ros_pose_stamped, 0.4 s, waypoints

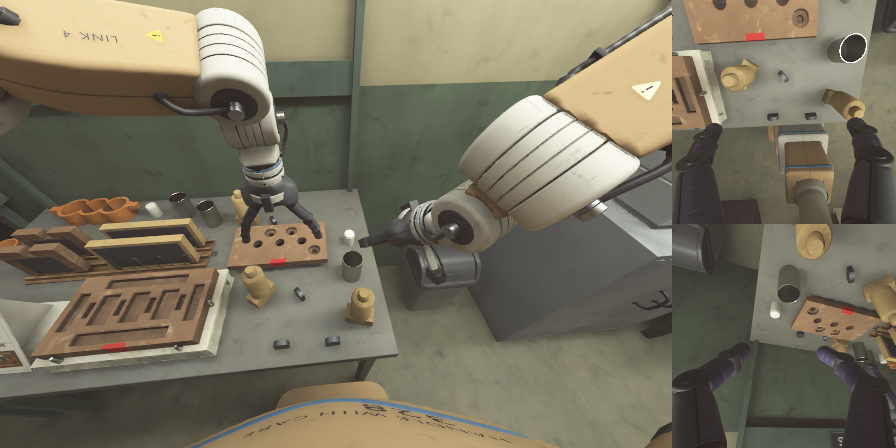R 380 -131 333, 55 15 -82, -26 97 0, 70, tips 0 -44 146, 0 43 146. L 402 82 329, 0 0 -100, 0 -100 0, 126, tips 0 75 146, 0 -74 147. Base. Camera 97 -6 687, 67 -5 -74, -8 -100 0
right_pose: {position: {x: 0.3798, y: -0.1306, z: 0.3326}, orientation: {x: -0.126, y: 0.946, z: 0.038, w: 0.296}}
right_gripper: {position: 0.0695}
right_thumb: {thumb_x: 0.0000, thumb_y: -0.0436, thumb_z: 0.1461}
right_index: {index_x: 0.0000, index_y: 0.0425, index_z: 0.1465}
left_pose: {position: {x: 0.4016, y: 0.0816, z: 0.3287}, orientation: {x: -1.000, y: 0.000, z: 0.001, w: 0.000}}
left_gripper: {position: 0.1261}
left_thumb: {thumb_x: 0.0000, thumb_y: 0.0746, thumb_z: 0.1460}
left_index: {index_x: 0.0000, index_y: -0.0741, index_z: 0.1465}
base: {forward: 0.0000, left: 0.0000, turn_left: 0.000}

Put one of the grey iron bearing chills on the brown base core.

right_pose: {position: {x: 0.3798, y: -0.1319, z: 0.3323}, orientation: {x: -0.126, y: 0.946, z: 0.038, w: 0.296}}
right_gripper: {position: 0.0697}
right_thumb: {thumb_x: 0.0000, thumb_y: -0.0447, thumb_z: 0.1460}
right_index: {index_x: 0.0000, index_y: 0.0426, index_z: 0.1463}
left_pose: {position: {x: 0.3834, y: 0.0688, z: 0.2934}, orientation: {x: -0.992, y: -0.122, z: 0.027, w: -0.003}}
left_gripper: {position: 0.1089}
left_thumb: {thumb_x: 0.0000, thumb_y: 0.0620, thumb_z: 0.1461}
left_index: {index_x: 0.0000, index_y: -0.0614, index_z: 0.1467}
